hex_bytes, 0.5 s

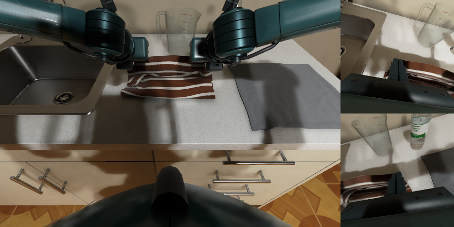R 102 240 430, 0 63 78, 100 0 0, 2. L -109 244 443, 0 63 78, 100 0 0, 1. Base. Head 0 48. Camera 1237, 0 74 67, 100 0 0

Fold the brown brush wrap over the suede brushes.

75E80B7137F7AE5815F957587F66FE7F8AE47FEFA2800800800800800
